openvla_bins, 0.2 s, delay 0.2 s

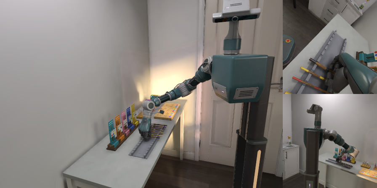R 49 301 1220, 14 88 46, -40 48 -78, 1, tips 18 34 107, 19 57 108, 6 43 74, -10 40 66, -21 39 59. Base. Camera 625, -5 -96 -26

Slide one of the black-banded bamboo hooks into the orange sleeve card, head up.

128 128 128 128 128 128 0 128 127 128 128 130 127 128 128 128 128 128 127 128 128 128 128 128 128
